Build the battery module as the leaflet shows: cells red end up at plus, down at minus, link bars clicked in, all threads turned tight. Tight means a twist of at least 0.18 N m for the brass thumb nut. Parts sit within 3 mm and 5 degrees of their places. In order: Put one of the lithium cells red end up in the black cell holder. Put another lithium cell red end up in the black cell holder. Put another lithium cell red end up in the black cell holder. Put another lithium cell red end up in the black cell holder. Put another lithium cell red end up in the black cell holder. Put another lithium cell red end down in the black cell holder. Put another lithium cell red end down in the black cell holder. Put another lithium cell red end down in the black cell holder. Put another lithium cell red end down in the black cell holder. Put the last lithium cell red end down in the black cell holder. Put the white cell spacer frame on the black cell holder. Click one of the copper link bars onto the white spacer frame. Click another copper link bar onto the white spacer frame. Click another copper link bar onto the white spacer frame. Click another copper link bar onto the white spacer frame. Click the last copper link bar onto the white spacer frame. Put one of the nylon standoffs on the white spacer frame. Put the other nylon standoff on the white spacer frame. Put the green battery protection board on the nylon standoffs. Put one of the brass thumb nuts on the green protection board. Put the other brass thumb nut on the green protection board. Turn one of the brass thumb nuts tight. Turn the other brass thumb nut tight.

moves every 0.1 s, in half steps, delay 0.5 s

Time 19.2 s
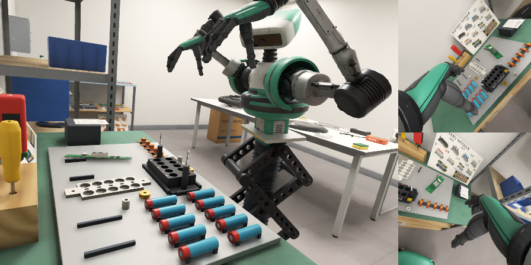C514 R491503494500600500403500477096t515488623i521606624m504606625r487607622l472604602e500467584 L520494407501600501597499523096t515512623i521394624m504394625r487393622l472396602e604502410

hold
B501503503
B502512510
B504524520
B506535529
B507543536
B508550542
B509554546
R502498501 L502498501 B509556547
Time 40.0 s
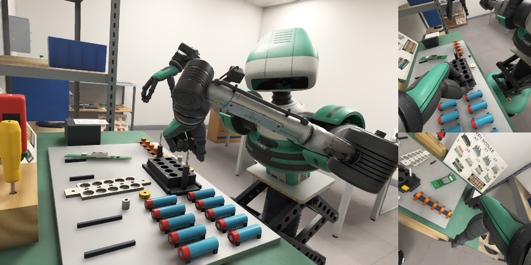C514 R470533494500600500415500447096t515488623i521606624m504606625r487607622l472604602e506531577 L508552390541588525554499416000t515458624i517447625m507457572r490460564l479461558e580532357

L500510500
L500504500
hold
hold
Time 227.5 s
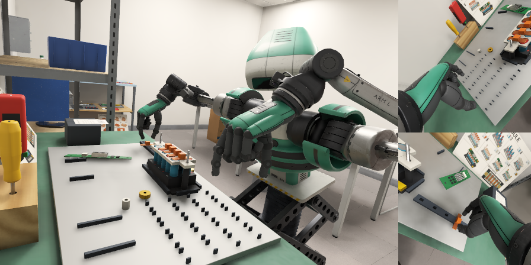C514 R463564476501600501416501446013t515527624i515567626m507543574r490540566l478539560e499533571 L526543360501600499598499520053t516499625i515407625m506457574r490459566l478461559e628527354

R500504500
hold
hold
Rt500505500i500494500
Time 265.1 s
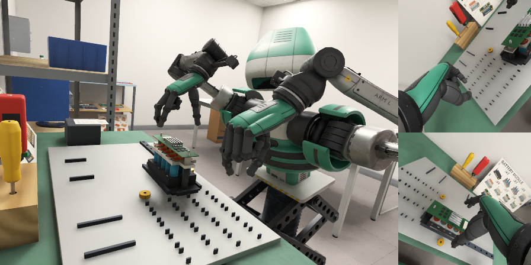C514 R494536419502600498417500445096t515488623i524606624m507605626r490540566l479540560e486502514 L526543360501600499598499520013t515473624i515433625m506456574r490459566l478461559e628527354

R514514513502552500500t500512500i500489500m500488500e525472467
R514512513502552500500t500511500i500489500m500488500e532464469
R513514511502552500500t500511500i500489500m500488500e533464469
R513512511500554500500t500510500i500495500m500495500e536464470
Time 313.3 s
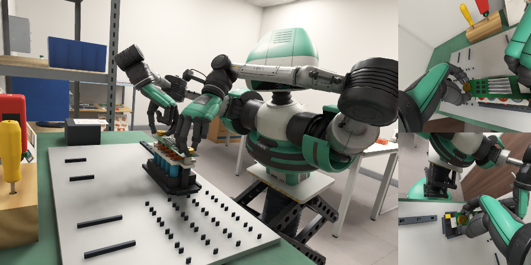C514 R481547434500600500600500495028t515525625i523568625m506568625r490541566l479539559e479522507 L502548400501600499552500585028t515475625i524432626m506432626r490460566l478461559e581500367

hold
hold
R502498501500502500500t500506499i500497500m500496500 Lt500495500i500506500m500505500
R502498501500504500500i500492500 L500498500502504501500t500494500i500507500m500506500
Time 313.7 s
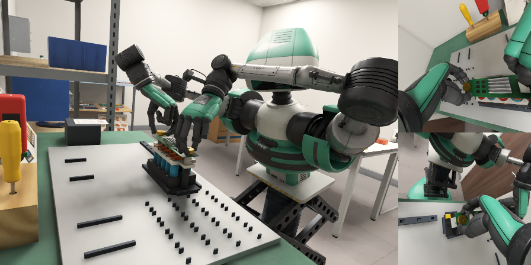C514 R480547434499600500600501495028t515525625i523568625m506568625r490541566l479539559e479522506 L502548400502600499553500585028t515475625i524432626m506432626r490460566l478461559e581500367

R500498502500506500500t500506500i500491500m500496500 L500498500502506501500t500494500i500507500m500506500
R500498500500506500500t501500500i500496500m500495500 L502500500500508500500t500497499i500502499m500501499
R502500500500508500500i500501500 L502500500498510500500t500495498i499504498m500502498
R500500502500518500500t501505499i500498500m500499500 L500500502500518500500t501491497i499506498m500504498r500500497l501500498e516500492
R500500502500552500500t501510498i499496499m500499499r500500498l500501498 L500498500500552500500t501488497i499508498m500506498
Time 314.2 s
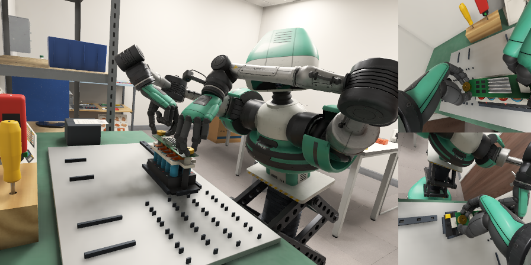C514 R481547434499600500600501494023t514527624i524566625m506565625r490541566l479539559e479522507 L502548400501600500554500584021t515472625i524436626m506435626r490460566l478461559e582501366

R500500500500590500500t501511498r500500497l501500497e495500588 L502498500500588500500r500500497l501500497
R500500500498608500500m500496498l501500497 L502498500500606500500r500500497l501500497
R500498502498610500500t502510498i499496499r500500497l501500497e509488601 L502498500500610500500t500489497r500500497e559552465
R500498502498608500500t502510497i499495498m500495498r500500497 L502498500500608502500r500500497l500500498
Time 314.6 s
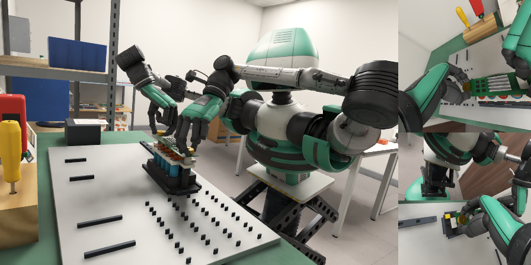C514 R481547434499600500599501485021t514527625i524563625m506562626r490541566l479539559e479522509 L502548400501600500561499579019t515471624i524437626m506437625r490460565l479461559e584501365

R500498502498606500500t502511497i499494498l500500498 L502498500502606501500r500500497l500500498
R500500500498606499500r500500497l500500498e522472554 L500498498502606500500
R500498500498606499500l500500498 L500498498500606500500t499490497r500499497l500499498
R500498502500604500500r500501497l500501498 L500498498500606502500e455524503
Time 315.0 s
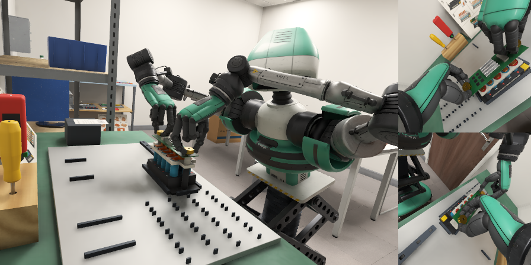C514 R481547434499600501563501422018t514529624i524562625m506563625r490540563l479539556e479521529 L502549400502600499598498518017t516470624i524438626m506437625r490460561l479461555e596511357

R500498502500606500500 L500498498502606500500
R500498502500608500500e512446464 L500498498502608500500r500499499l500499499
R500498500500610502500m499494497r499501499l500501499 L500498500502610500500
R500498500500612502500e515436420 L500498500500610498500e404502543
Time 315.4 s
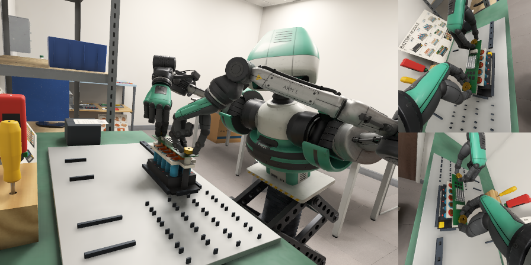C514 R481548434500600500488500401018t514530624i524562625m506564625r490540559l479539553e483515541 L502548400501600498582498442017t516470624i524437626m506437625r490460558l479461553e596520354

R500498502500610500500 L500498500500610498500r499499499l500499499
R500498502500578500500m500495498r500501499l500501499 L500496502500578498500
R500498500500534502500 L500498502500534498500
hold
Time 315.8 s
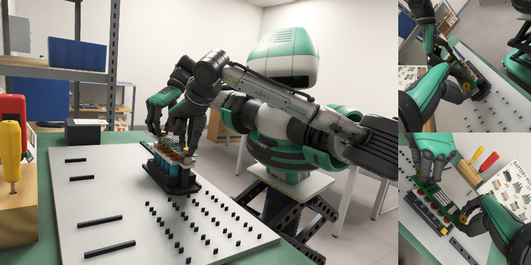C514 R481548434501600500421500439018t514530624i524563625m506564625r490541557l479541552e486504534 L502548400500600500515500401017t516469624i525437626m506437625r490459557l478459552e580524358

R500498502
hold
hold
L502496501
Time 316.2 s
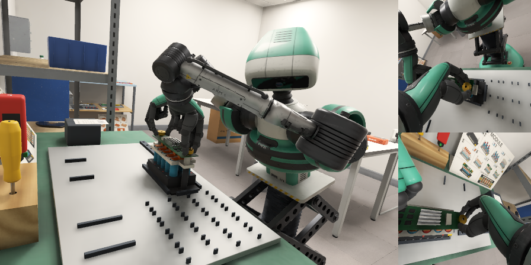C514 R481548434500600499400500491018t514529624i524562625m506562624r490542556l478542551e488497521 L502548399500600500460500408018t515470624i524438626m506437625r490458556l478458551e566524366

L502494501
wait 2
R500498502500496500500t501507498i499496499m500498499 L502496501500496500500t501493499i499504499m500504499r500499500
R500498502500486500500t500502500i500499500m500499500 L502494501500486500500t500498500i500501500m500501500r500499500
R502496501500454498500t500499500i500501500m500501500e496514542 L502494501500454500500t500501500i500499500m500499500r500501500e539494476
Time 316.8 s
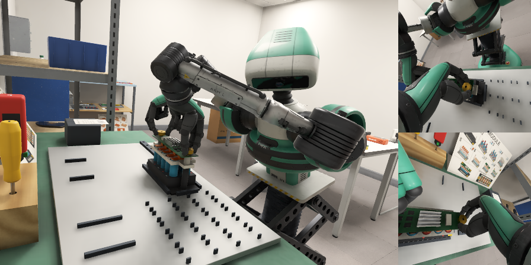C514 R481548434500600500400500491018t514529624i524562625m506562624r490543556l478542551e488497521 L502548400501600500460500408018t515470624i524438626m506437625r490458556l478458551e566524366

R502496500501420498500t500499500i500502500m500502500 L502494501500420500500i500498500m500498500r500501500
R502496501500404500500t499498500i500502500m500502500 L502494501500404500500t501502499m500498499
R500496500500400500500t499498500i500502500m500503500e489550571 L500496500500402502500t501502500i500497500m500497500e586494464
R500498500500400500500i500502500m500502500 L500498500500402502500t500503500i500497500m500497500
R502498500498400500500 L502498500500400500500t500501500i500496500r500500502l500501501
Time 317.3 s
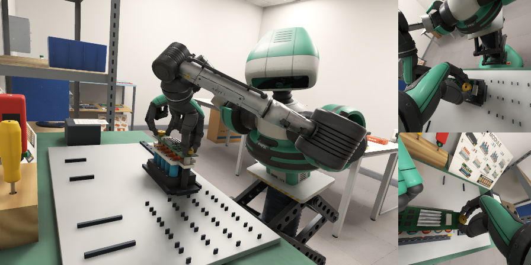C514 R481548434500600500402500482019t515528625i524563626m506563625r490543556l478542551e488498525 L502548400501600500468500405019t514471625i525438626m506436626r490457556l478458551e570523364

R500500500498400499500t500499500i500502500m500501500r500498503l500499501 L502500501500400500500r500500504l500501504e569478487
R498498500500400498500t501500500r500498506l501498505e487536497 L500500502500402502500i499499500r500501503l500501503
R498498500500400498500m500501501r500498506l500498504 L500500502500402502500r500501506l501502505
R501498498498402499500r500500503l501498506 L500498502500402502500l501500503
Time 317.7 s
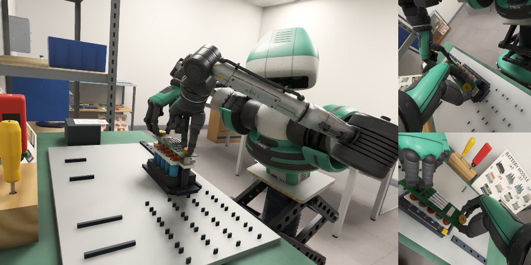C514 R481547434500600501436501423024t514526625i524566626m506566625r490543556l478542551e485508538 L502547400501600499537499407024t515473624i525435626m506433625r490458556l478458551e587522356

R501504498500402498500r500500502 L500502502502402500500r500500504l500500503
R500502498500402500500m501501500r500500502l501500504e484514428 L500500500502402500500r500500502l500500502
R500502500500400500500l500500502 L500502500500402500500r500500502l500500502e460448529
R500500500500400500500r500500502 L500500502500400500500r500500502
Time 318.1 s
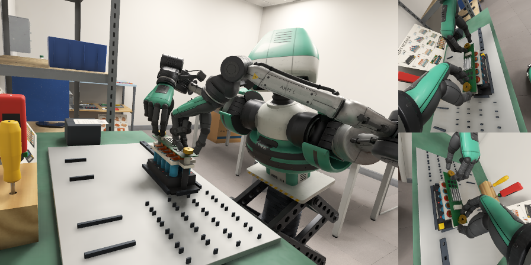C514 R480547434500600501506501400027t515525625i524568626m506567625r490540560l478540554e482517538 L502547400501600499590498457027t515474624i524432626m506432626r490459559l478459554e599516355

R500500500500402500500r500500502 L500500502500400498500l501500501
R502502500500410500500e507498414 L500502500500408498500e432456548
R502502500500442500500 L500502500498442499500
L500498502498478499500l500501501
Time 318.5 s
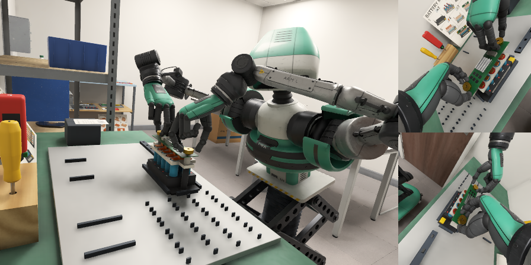C514 R481547434500600501572501430027t515526625i524568626m506568625r490540564l479539559e479521524 L502548400501600500596499529027t515474624i524432626m506432626r490460564l478460558e595507359

hold
hold
hold
hold
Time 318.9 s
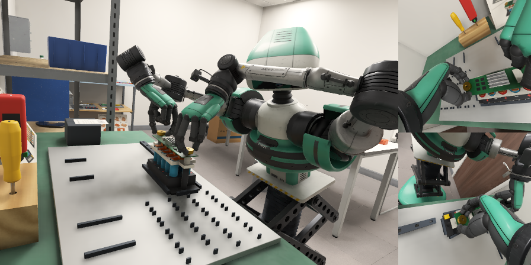C514 R481547434501600499600499491027t515526625i524568626m507568625r490540566l478539559e479521507 L502548399501600500556500583027t515474624i524432626m506432626r490459566l479460559e583499367

L500502500
hold
hold
hold
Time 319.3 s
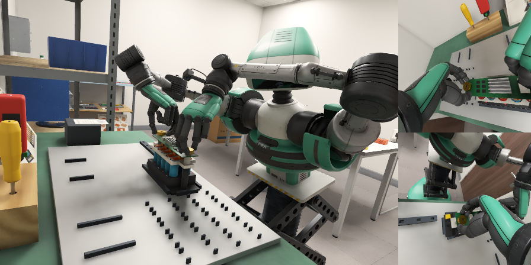C514 R481547434500600500600500495027t515526625i524568626m507568625r490540566l478539559e479521507 L502548400501600499552500585027t515474624i524432626m506432626r490460566l478461560e582498367

R500500500500502502500t500506500i500494500m500495500 L500500500502502500500t500496501i500507500m500506500
R500500500500504502500 L502500500502504500500
R500498500500506500500t500506500i500494500m500495500 L502498500500506500500t500496500i500507499
R500498502500506500500t500500499i499499500m500495500 L500498502500508500500t500494499i500502499m500501499
R500500502500508500500t500505498i499496498m499498499 L500500502500508500500i499505498m500503498l501500499
R500500502500518500500t501510497i499494498m499497498r500500498l501501498 L502498501500516500500t501491497i499507498m500505497r500500498l501499498
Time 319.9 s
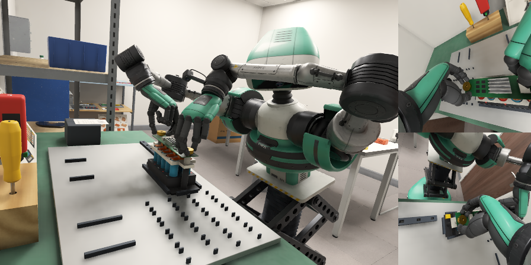C514 R481547434500600500600500495027t515526625i524568626m507568625r490540566l478539559e479521507 L502548400501600499552500585027t515474624i524432626m506432626r490460566l478461560e582499367

R500500500500552500500r500500497 L502498501500552500500t501488497i499509498m500508498r500500497l501500497
R500498500500590500500l501500497e495496586 L500498502500590500500e565542455
R502498501498608500500r500500497l500500498 L502498501500608502500r500500497l501500497
R500498502498610500500t503510498i498493498m500497499r500500497l500500498e509488601 L502498501500610502500t501488497r500500497e561552464
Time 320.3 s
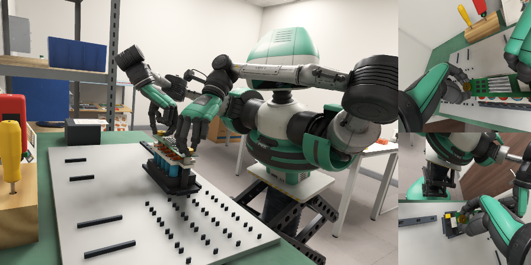C514 R481547434499600500600501490020t515528625i524564626m507563626r490540566l478539559e479521508 L502548399502600500556499583020t515471625i524436626m506435626r490460566l478461560e583499366

R500498502498608500500t503511497l500500498 L502498500500608500500l500500498
R500498502498606500500t503512497r500500497l501501498 L502498500500606500500r500500497l500500498
R502498501498606499500l500501498e522472556 L500498500502606501500
R502498501498606499500i499492498r500501497l500501498 L500498500502606501500r500499497l500499498
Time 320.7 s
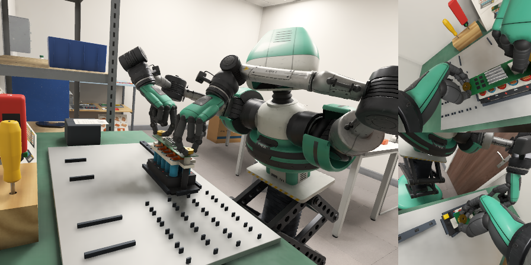C514 R480548434499600501584501445018t514530624i525563626m506562625r490540563l479539557e479521524 L502548400502600500588498548018t515470625i524437626m507436626r490460563l479461557e594507359

R502498500498604500500l500500498e519454512 L500498500500606502500
R500498500500604500500 L500498500500606500500
R502498500500608500500t504511497r500501499l500501498 L500498500500608500500t500488496m499506497r500499498l500499498e419514520
R502498500500610500500e512440439 L500498500500610500500
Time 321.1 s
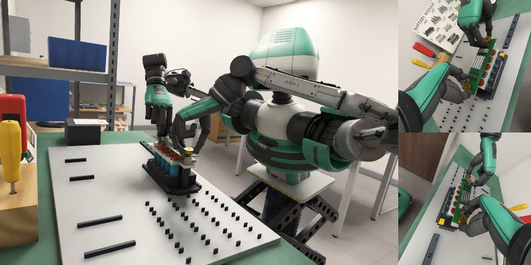C514 R480548434500600501518501402017t514530624i524563626m506562625r490540560l479540554e483517539 L502548400502600499595498469018t515470625i525438626m507437626r490460560l479461554e598517354

R500498502500612500500 L500498500500610500500
R500498500502612501500r499501499e518442407 L500498498500610500500r499499499l500499500
R502498500502580501500 L500498500500578500500
R502496500502534501500 L500498500498534500500
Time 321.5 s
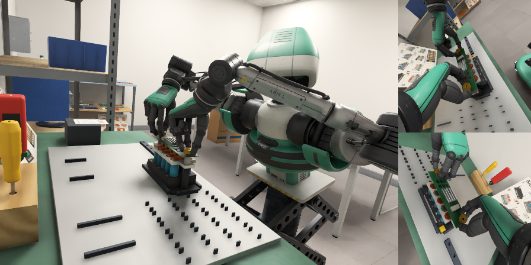C514 R481548434501600500443501418017t513530624i524563626m506562625r490541557l479540552e486507538 L502548400501600499544499410018t516470625i525438626m507437626r490459558l479460553e584523357

hold
Rt504509498i498494498m500498499r500501499
Rt504508498r500501500
R500498502m500499500
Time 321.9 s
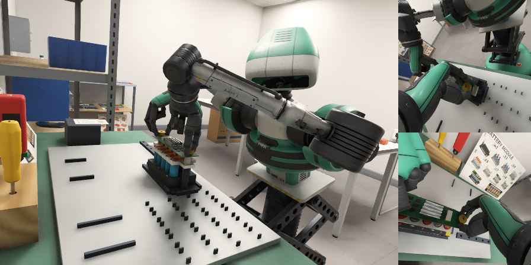C514 R481548434500600499401500483017t514530624i524563626m506562625r490542556l478542551e489496522 L502548400501600501466501406018t515470624i524438626m506437625r490458556l478459551e567523366

Rt503508498
Rl500500501 L502496500
hold
hold
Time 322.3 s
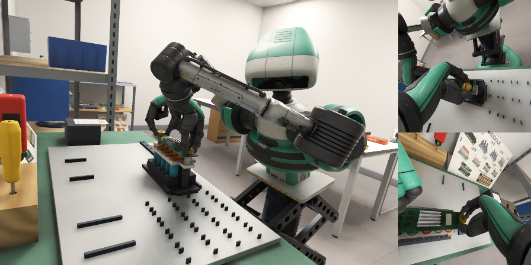C514 R481548434500600500400500491018t514530624i524563626m506562625r490543556l478542551e489496521 L502548400501600500459500409018t515470624i525438626m506437625r490458556l478458551e566523366

R500498500500496500500t501505499i499496499 L502496500500496500500t500492498i499505499m500504499
R500498500500486500500t500501500i500499500m500499500 L502496500500486500500t500498500i500501500m500501500
R502496500500454500500t500499500i500501500m500501500 L502494500500454500500t500501500i500499500m500499500e539496476
R502496500500420500500t500499500i500502500m500502500 L502494500500420500500t500501500i500498500
R502496501500404500500t500498500i500502500m500503500e488544577 L502496501500404500500t501502499m500499499
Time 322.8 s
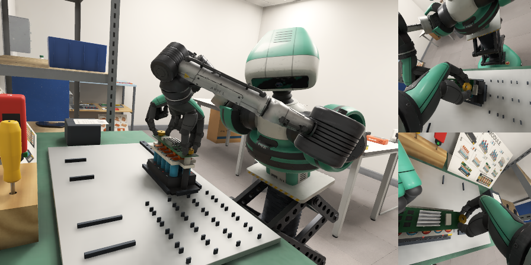C514 R481548434500600500400500491018t515530624i524564626m506562625r490543556l478542551e489496521 L502548400501600500460500409018t515470624i525438626m506437625r490458556l478458551e566523366

R500498502500402500500t500498500i500503500m500503500 L500496502500402502500t500503500i500498500m500498500
R500498500500402500500t500497500m500503500 L500496500500400502500t501504500i500497500m500496500e588484472
R500500500500402498500t500499500i500502500r500499502l500500501 L502498500500400500500t500502500i500495499m500497500r500501502l500501501
R500498500500402498500t500499500r500497504l501498505 L502498501502402501500i499497499r501503503l501502505
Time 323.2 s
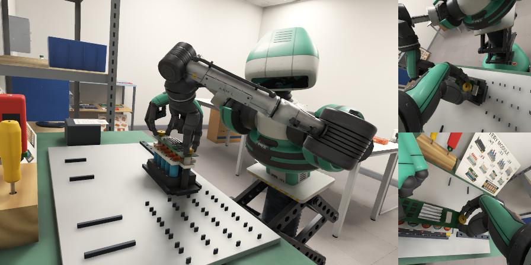C514 R481547434500600500409500458021t515528625i524565626m506564625r490543556l478542551e487500529 L502547399501600499492499400021t515471624i525436626m506435626r490458556l478458551e574523361

R500500500500402500500r500499503l500499503 L500500502502402501500r500502506l500501503
R500500498500402500500r500497504l501498505e483532475 L500498502500402500500i499500500r500501504l501502504e538466503
R500500500500402498500i500500499r500498504l501499504 L500500502500402500500r500500503l501502503
R500500500500400498500 L500500502500402500500r500500502
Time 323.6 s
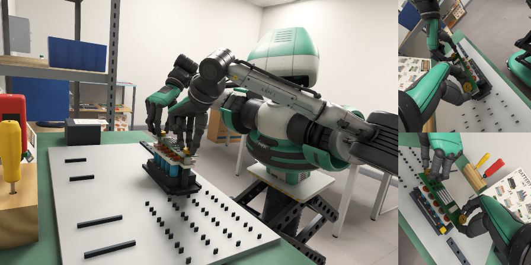C514 R481547434500600501461501408027t515526625i524568626m506567625r490543557l478542552e485510540 L502547399502600499562498421027t515475624i525433626m506432626r490458556l478458551e591520355

R500500500500400500500e484516428 L500498502500400500500m501500500r500500502l500500502e479450522
R500502500500402500500r500500502l500500501 L500500502500400500500r500500502
R502502500500402500500e494504411 L500502502500402500500r500500502l500500501e445448536
R502504500500402500500r500501501 L500502502500402500500r500500502l501500502
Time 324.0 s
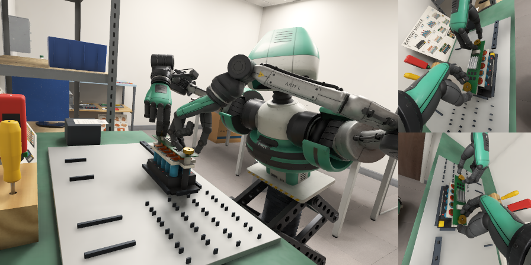C514 R481547434500600501533501406027t515526625i524568626m506568625r490539562l478539557e481518536 L502548400502600500599498483028t515475624i524431625m506432626r490460562l479461556e599514355

R500502500500408502500r500501501 L500502500500406498500e432454550
R500502500502442501500 L500502502498440499500
R500500500502480501500
L502498501
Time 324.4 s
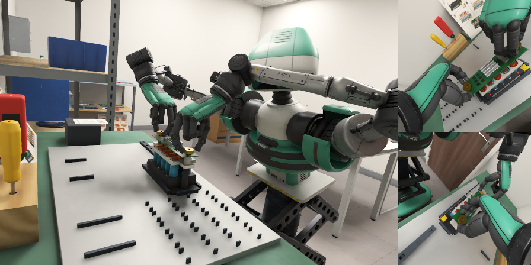C514 R481547434500600500588500453027t515525625i524568625m506568625r490539565l478539559e478521519 L503548400501600500584499554028t515475624i524431625m507432626r490460564l478461558e592504361

hold
Rt500503500i500498500m500497500 Lt500498501i500503500m500503500
R500500500500502500500t500506500i500493500m500495500 L500500500501502498500t500493501i500505500m500506500
R500500500500504500500 L500500500501504498500t500496500i500505500
